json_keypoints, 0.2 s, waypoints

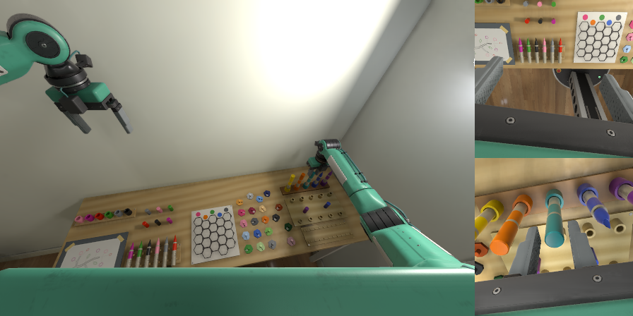R 665 -417 148, 0 0 -100, 17 -98 0, 32. L 501 366 600, 0 0 -100, 0 -100 0, 110. Base. Head 0 49. Camera 133 1 902, 65 0 -76, 0 -100 0
{"right": {"points": [664.6, -417.3, 268.5, 660.3, -391.4, 148.6, 669.2, -442.4, 148.4]}, "left": {"points": [501.3, 366.3, 719.6, 501.2, 301.0, 599.8, 501.1, 431.0, 599.5]}, "base": [0.0, 0.0, 0.000], "head": [-0.002, 0.861]}

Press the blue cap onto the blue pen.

{"right": {"points": [664.7, -417.0, 272.5, 660.5, -391.1, 152.5, 669.4, -442.2, 152.4]}, "left": {"points": [501.8, 366.3, 719.2, 501.7, 301.0, 599.3, 501.6, 431.0, 599.0]}, "base": [-0.1, 0.0, 0.000]}
